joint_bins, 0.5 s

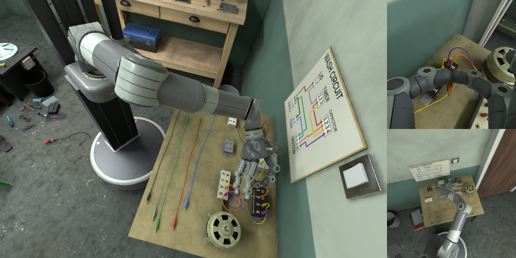R joints 12 70 58 89 81 -94 51, 814 146 145, 75 -42 -51, -44 -89 8, 0, tips 0 -12 158, 30 95 176, 0 7 160, -30 95 176. Torso joints 772. Base. Camera 706 -200 760, -31 45 -84, 71 70 11

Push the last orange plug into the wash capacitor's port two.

106 157 98 93 65 128 155 1 128 128 128 128 128 128 128 128 128 128 128 128 128 128 128 128
